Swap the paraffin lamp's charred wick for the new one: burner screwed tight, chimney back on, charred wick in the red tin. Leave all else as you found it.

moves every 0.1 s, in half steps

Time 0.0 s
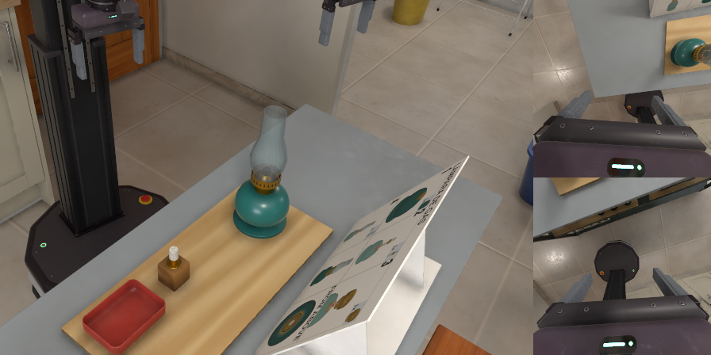C541 R438633476500600500426500433110e354607495 L552617506500600500426500433110e531522572

R497500501 L497498501
B503497503
B510488509
B520476518
B529467525
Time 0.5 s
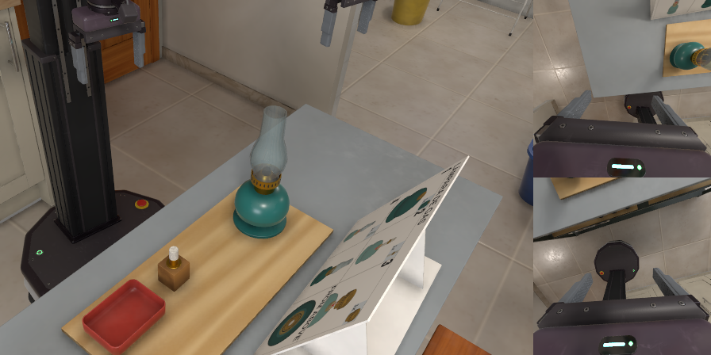C541 R440633469500600499429499430110e355607487 L553617504500600499429499430110e530522568

B535461530
B537458532
B536459532
B532464528
B525472522
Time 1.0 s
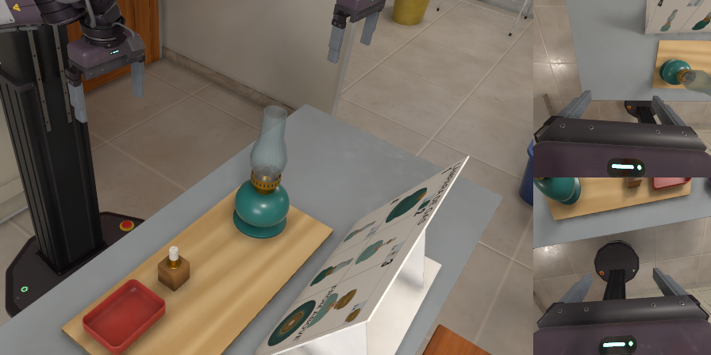C541 R446633442500600500437500422110e359607452 L554617489500600501437500422110e524522554

B516482514
B506493506
R498496508
hold
hold
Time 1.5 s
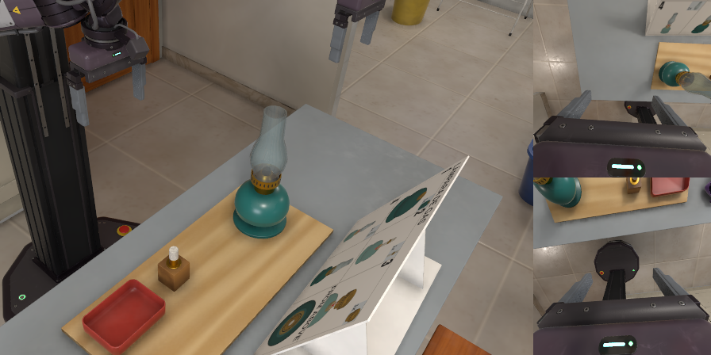C541 R447633441500600500439500421110e361606445 L554617490500600500439500421110e523522552

hold
hold
hold
hold
hold
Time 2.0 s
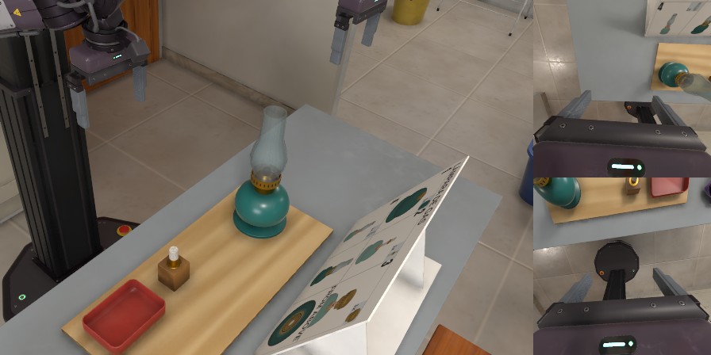C541 R447633440500600500439500421110e361607445 L555617489500600500439500421110e523522551

hold
hold
Re507502523
Re509502543
Re511500548
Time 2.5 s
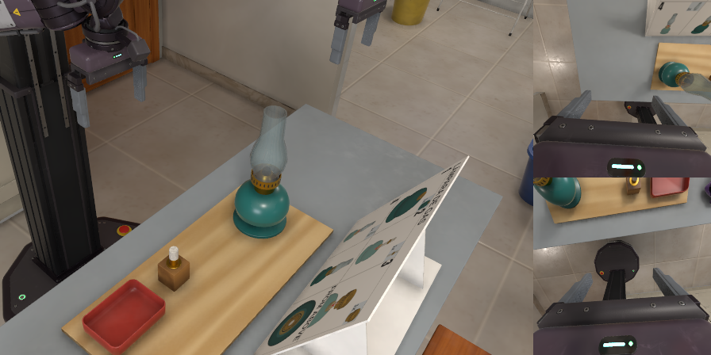C541 R447633440500600500439500421110e361607450 L555617489500600500439500421110e523522551

Re512500549
Re515498549
R504502498500496496500e513496540 L493498496498504499470
R520514491499486483500e497496524 L482498480493514496500
R538528483494470466500e479494511 L464500462487526495500
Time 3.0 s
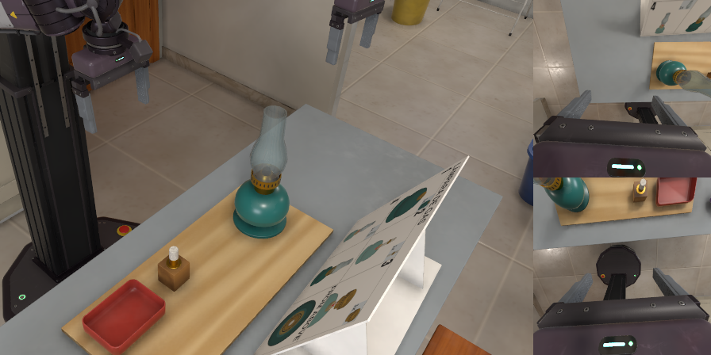C541 R451636439509600499446504416110e363606461 L552618486501600496433498426110e523522552

R559540475492454447500 L448500443482538491500
R578546470491444434500 L438500433476548490500
R581546469488440430500e526486569 L434502431474550489500
R578544474490442431500e541504522 L438502433476548490500
R578544479491440429500 L437502430475550492500
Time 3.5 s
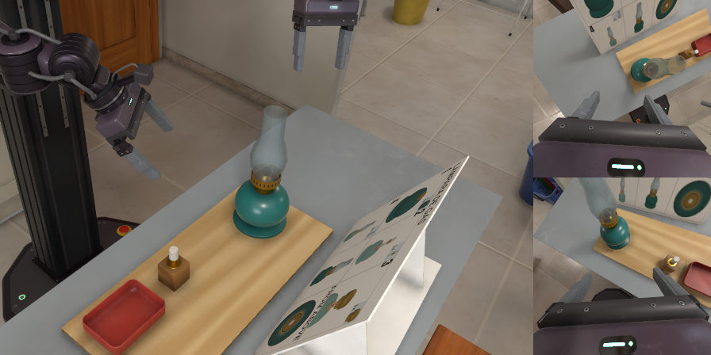C541 R472648432563577512504513401110e364603471 L536618468503596473407493464080e522524555

R574540477490440431500 L432502422473552491500e503510495
R556528477493454445500 L430502423472554488500e503510490
R534518483496470460500 L430500430474552489500e504508489
R516508493497484477500 L442498449479540492500e504508481
L461496468484526495500
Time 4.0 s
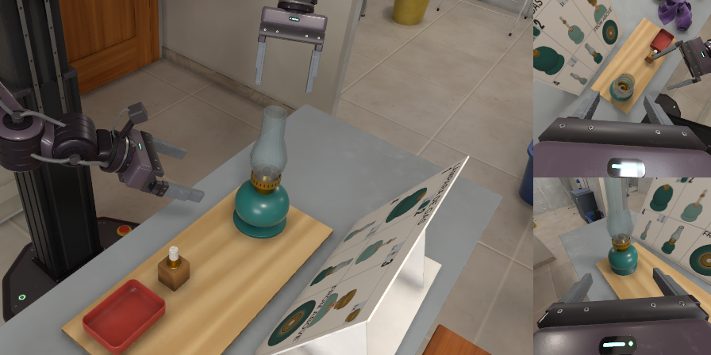C541 R484655428580550533537500407110e371609453 L520619450495588453400499507080e523527552

R499498502 L480498486492514498500
L492500498
hold
hold
L497498498
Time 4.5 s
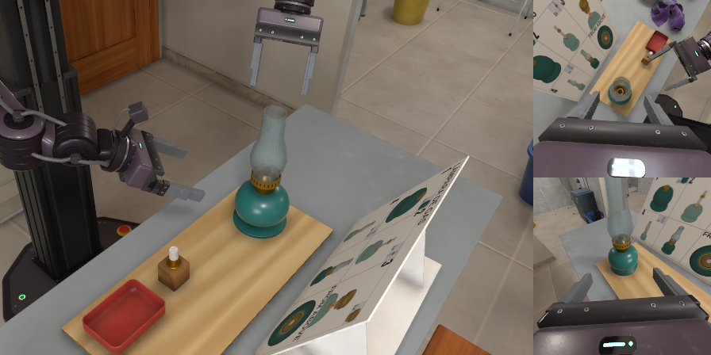C541 R484655428580550532537500407110e371609453 L518619448493587451401500513080e523527551

hold
hold
hold
hold
R498498499500498500500
R496498500 L497498501
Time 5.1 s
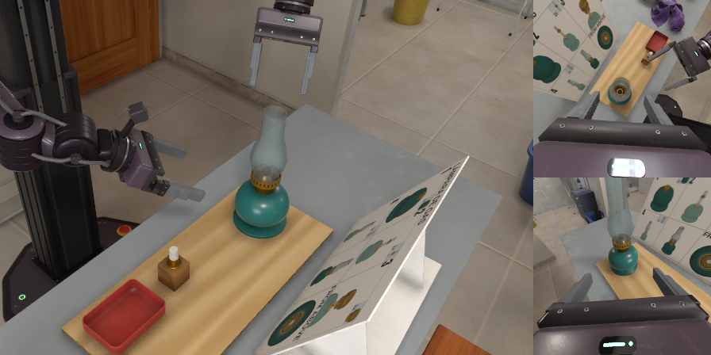C541 R484655428580550533538500408110e371609453 L518619448493587451401500513080e523527551

L496498500
hold
hold
hold
L497514493500500500492
L497532482
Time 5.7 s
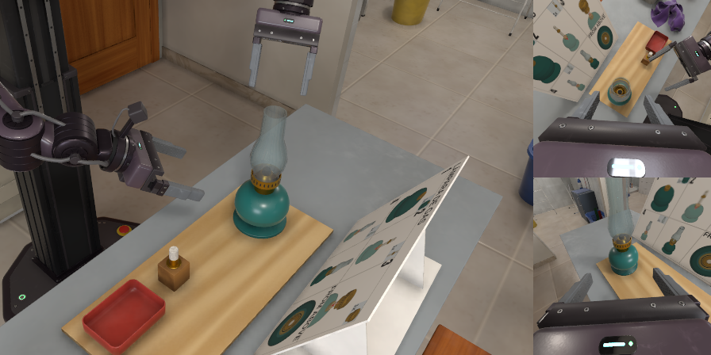C541 R484655429580550533538500408110e371609453 L518620448493587451401500513080e524528550

L496546472
L496554467
L496548472498500499500
L494536478
L495528485e501512470
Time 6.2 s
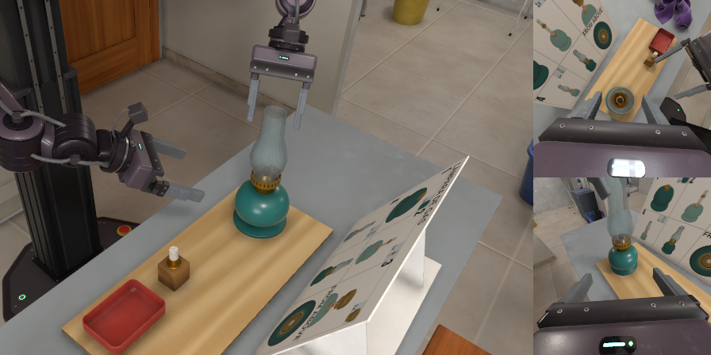C541 R484655428580550533538500408110e371609453 L517633440493587450401500514072e525535540

L494522490
L497512493
hold
hold
L497498501500500500467
hold
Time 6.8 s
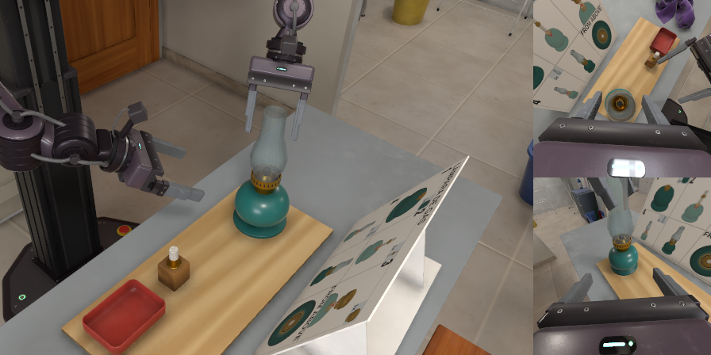C541 R484655428580550533538500408110e371608453 L517636438493586450401500514072e525536537

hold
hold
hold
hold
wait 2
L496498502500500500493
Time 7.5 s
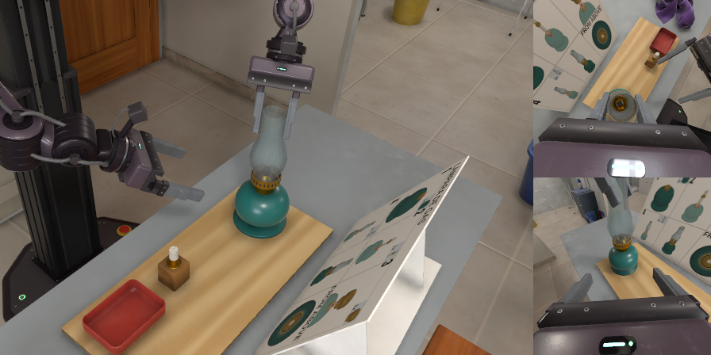C541 R484655428580550533538500408110e371608453 L517636438493586450401500514044e525536537

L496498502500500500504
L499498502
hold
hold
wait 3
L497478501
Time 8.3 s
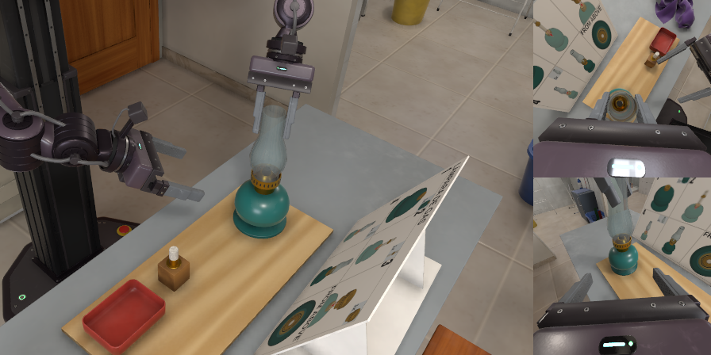C541 R484655428580550533538500408110e371608453 L517636438493586450401500514044e525536537

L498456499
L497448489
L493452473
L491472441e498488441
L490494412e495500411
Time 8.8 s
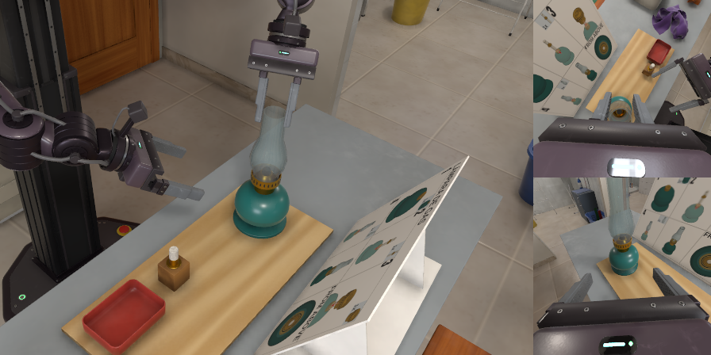C541 R483655429580550533538500408110e371608453 L516626429493586450401500514038e525531533

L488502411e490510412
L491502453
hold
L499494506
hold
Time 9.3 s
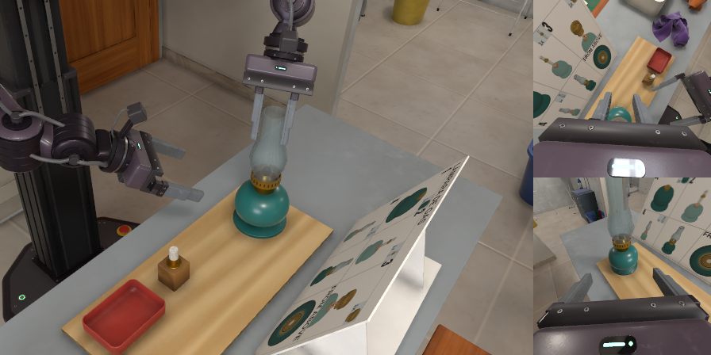C541 R483655428580550533538500408110e371609453 L515626420493586450401500514038e524532522

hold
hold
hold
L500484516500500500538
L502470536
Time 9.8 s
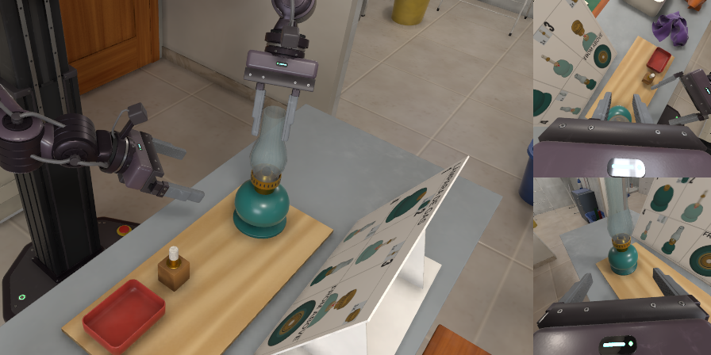C541 R484655428580550533538500408110e371609453 L515624422493586450401500513038e524532524

L505458559
L506458576
L510480585
L508506584e496496570
L505518566
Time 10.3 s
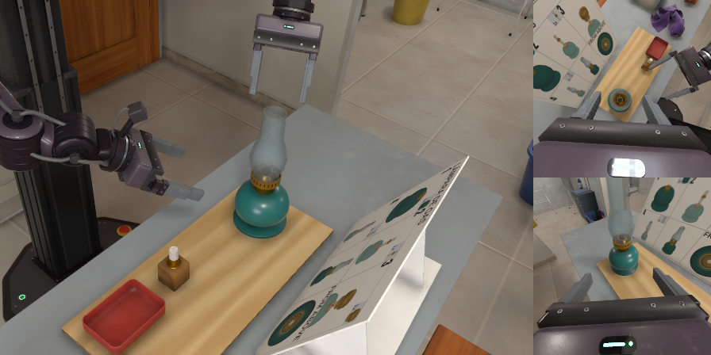C541 R484655429580550533538500408110e371609453 L518619443493586450401500513076e524528544

L503518541
L499512521503500499500
hold
hold
hold
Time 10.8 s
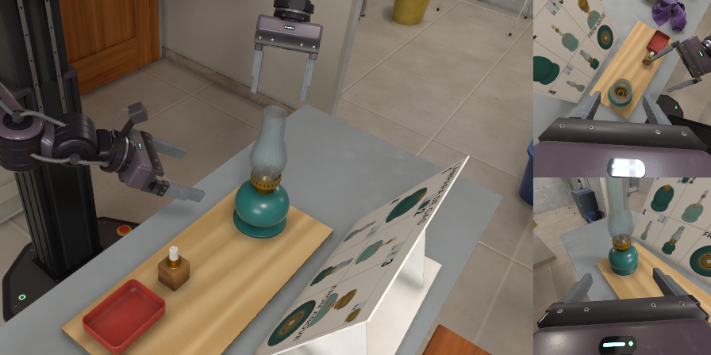C541 R484655428580550533538500408110e371609453 L518621446493587451401500513076e524528549

hold
hold
hold
L497512493500500500496
L496528484
L495542476
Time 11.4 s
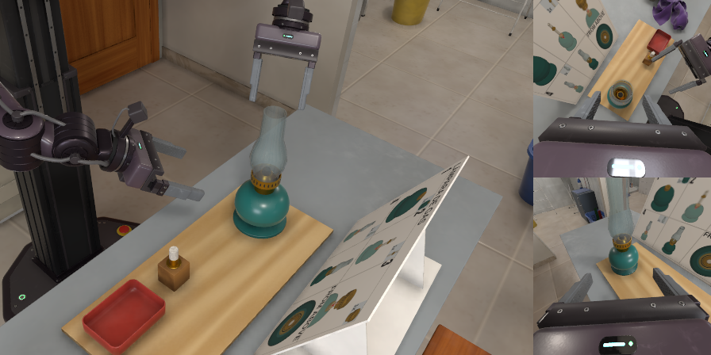C541 R484655428580550533538500408110e371609453 L518626444493587451401500513076e524530546

L495546474498500499500
L494540478
L494530483
R496498502 L494522487
L494518490e501506479
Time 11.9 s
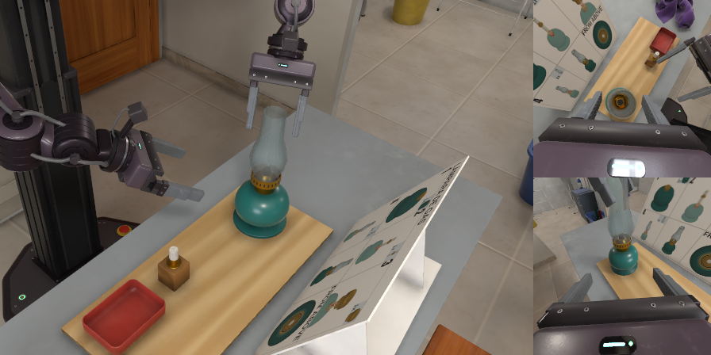C541 R483655428580550533538500408110e371609453 L517636439493587450401500514072e525536538

L497510493
hold
hold
L497498501500500500466
hold
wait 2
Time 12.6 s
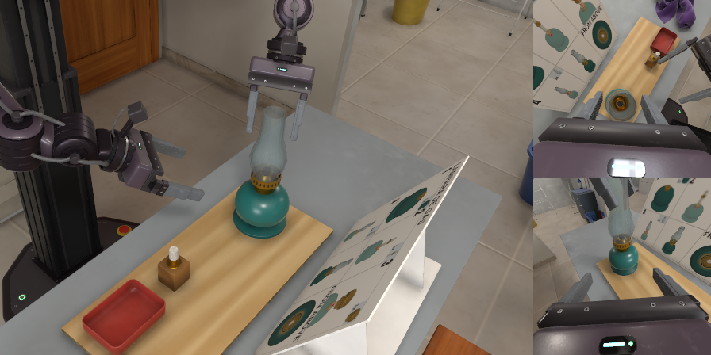C541 R483655428580550533538500408110e371609453 L517636438493587450401500513069e525536537

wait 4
L499498502500500500491
hold
hold
L497498501
hold
hold
hold
L497484501
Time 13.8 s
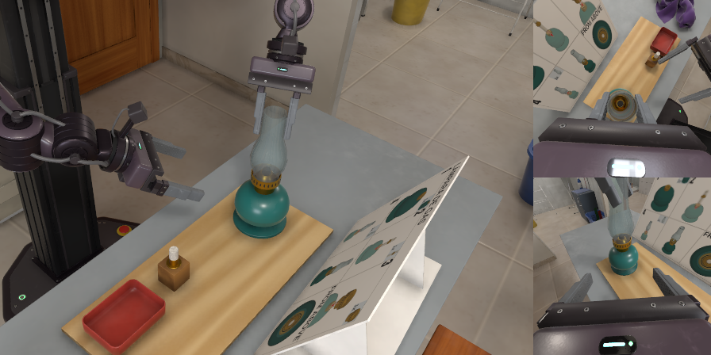C541 R483655428580550533538500408110e371609453 L517636438493587450401500513044e525536537

L497470501
L497462501
L496462502
L497464501
L497470501
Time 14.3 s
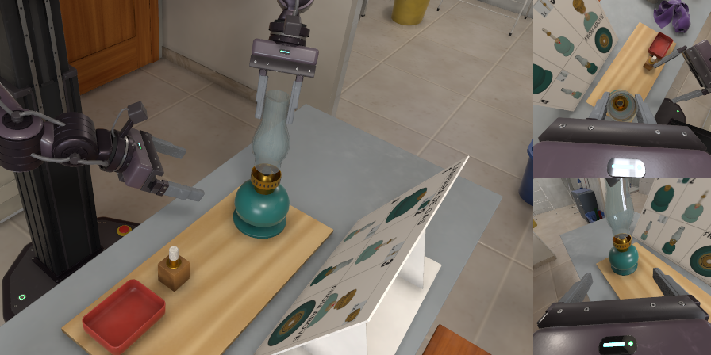C541 R483655428580550533538500408110e371609453 L517628438493587450401500513044e525532540

L498482499
hold
L497498501
hold
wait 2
L495498481
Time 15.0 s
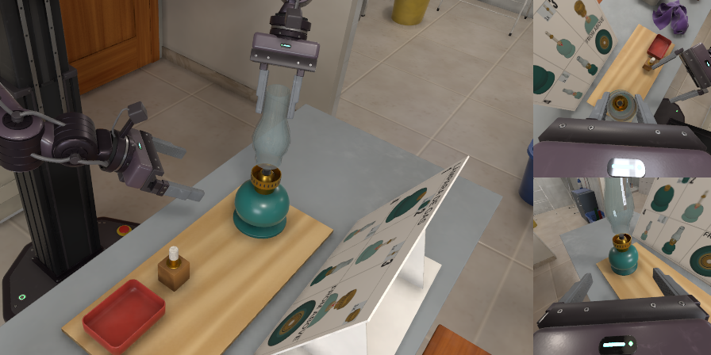C541 R484655428580550533538500408110e371609453 L517625438493587450401500514044e525531540

L493500456e501498452
L490500431e497498426
L490500412
L487504404
L488512407
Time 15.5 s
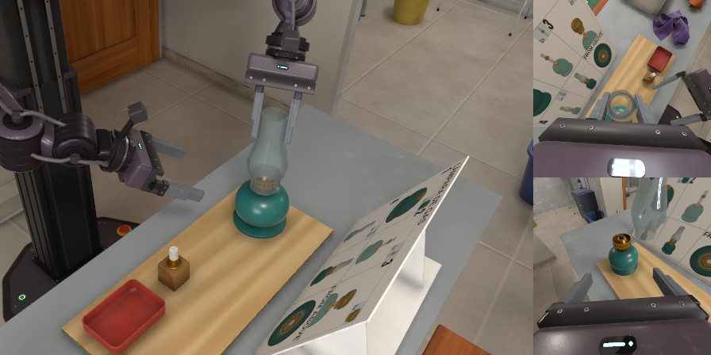C541 R484655428580550533538500408110e371610453 L516627418493587451401500514044e524533520

L489532417
L490554431e469542419
L493574456e470550438
L498588480e472558453
L499594497e474562473
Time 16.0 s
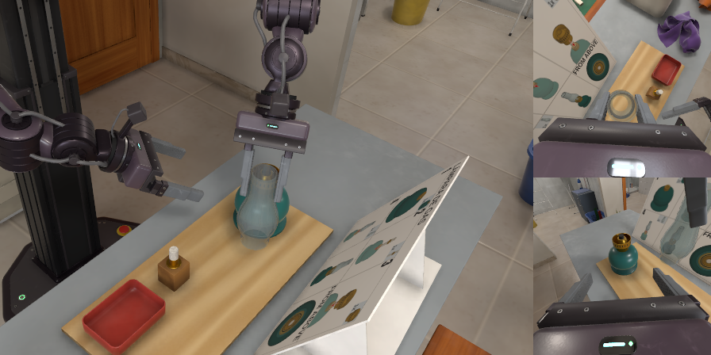C541 R483655428580550533538500408110e371609453 L514644401493587451401500514044e516545501

L500590504e474562477
L500570504e475548483
L500546504e480534486
L500522504e489516491
hold
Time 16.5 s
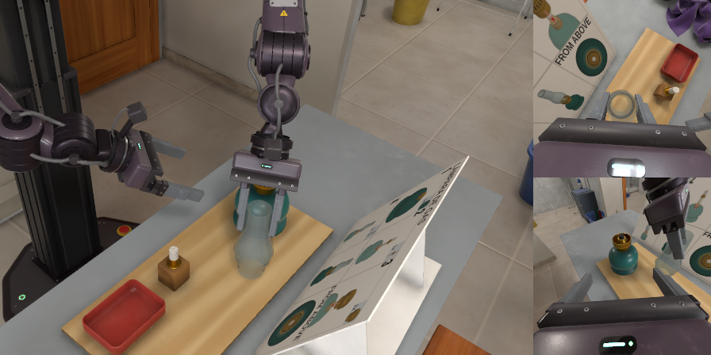C541 R483655428580550533538500408110e371609453 L514661401493587450401500514044e511556497

hold
hold
L500498504
hold
hold
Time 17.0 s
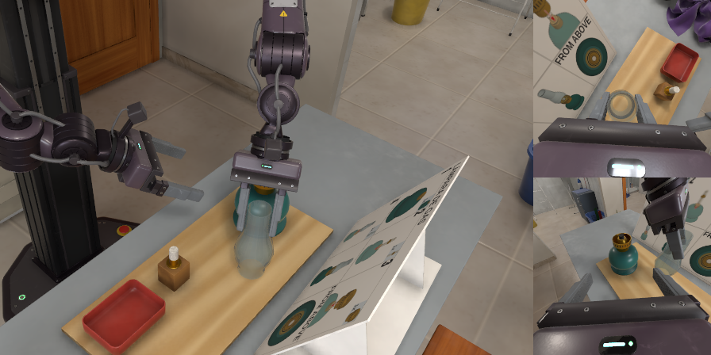C541 R483655428580550533538500408110e371609453 L514661401493587450401500514044e511556498

hold
L498498503
L500498504
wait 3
L498506503
L498516503
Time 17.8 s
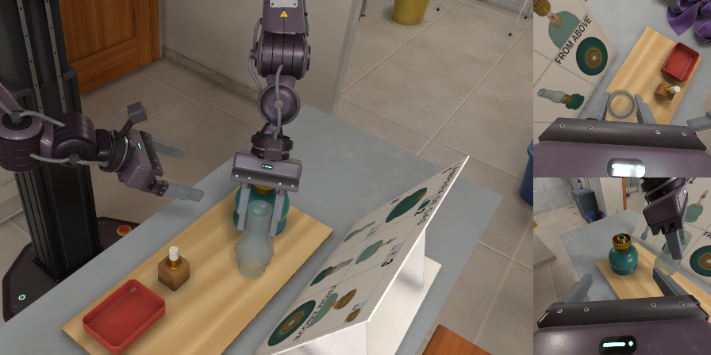C541 R483655428580550533538500408110e371609453 L514661402493587450401500513044e511556498

L496516502
L499512502500500500524
hold
L498500503
hold
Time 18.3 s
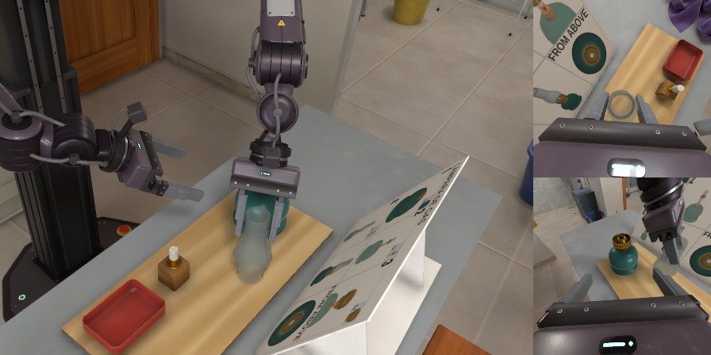C541 R483655428580550533538500408110e371609453 L514664402493587450401500514055e510559497

hold
hold
hold
hold
L501478514
L502456527499502497512
